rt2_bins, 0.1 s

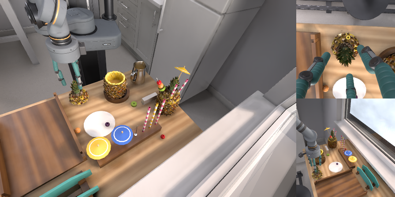R 358 -79 120, -1 0 -100, -86 50 1, 66. Base. Camera 899 -20 638, -55 34 -77, 36 92 15

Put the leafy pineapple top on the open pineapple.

0 128 128 120 128 128 128 123 128 128 128
